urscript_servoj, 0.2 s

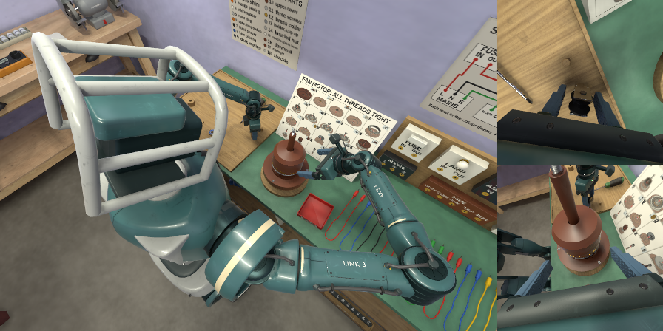R joints 95 57 -108 103 -49 49 -66, 452 -138 211, -1 70 -71, 100 1 0, 110. L joints 86 31 -118 76 -86 60 6, 521 201 38, 0 0 -100, -63 -78 0, 52. Torso joints 448. Base. Camera -10 -288 928, 36 37 -85, 67 -74 -3
servoj([1.6566, 0.9905, -1.8892, 1.7912, -0.8520, 0.8548, -1.1473]) # right
rq_move(0) # right
servoj([1.5027, 0.5363, -2.0600, 1.3340, -1.5017, 1.0520, 0.1132]) # left
rq_move(135) # left
set_torso([0.448])
set_base([0.000, 0.000, 0.0000])

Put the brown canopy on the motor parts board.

servoj([1.6577, 0.9908, -1.8890, 1.7919, -0.8518, 0.8555, -1.1462]) # right
servoj([1.5639, 0.5541, -2.0712, 1.3799, -1.4733, 1.0787, 0.1227]) # left
set_base([0.000, 0.000, 0.0001])
